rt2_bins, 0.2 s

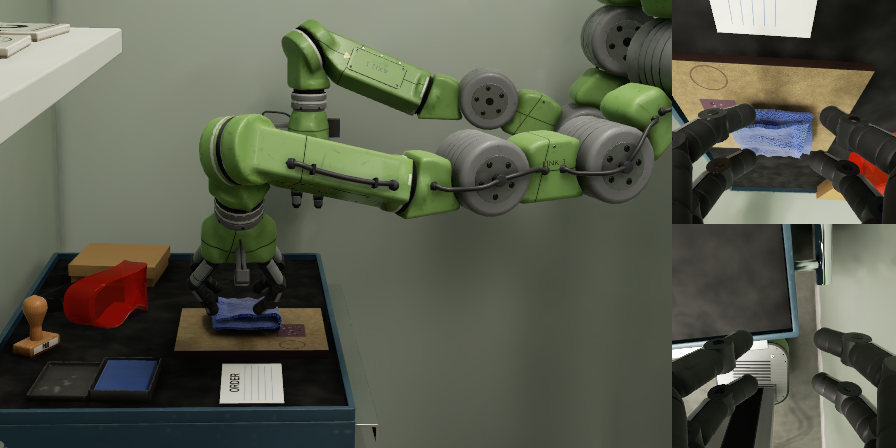R 593 -193 116, -1 0 -100, 3 -100 0, 41, tips 18 -28 146, 18 28 146, -18 28 147, -18 -28 146. L 654 285 85, 8 -52 -85, 99 15 0, 43, tips 18 32 147, 18 -27 147, -18 -28 147, -18 27 147. Camera 483 1643 518, 3 -97 -24, -100 -4 2

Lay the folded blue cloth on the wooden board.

0 128 128 128 128 128 128 173 128 128 128 128 128 128 128 128 128 128 128 128 129 111 130 130 129 126 185 128 127 128 128 130 128 128 130 128 128 126 128
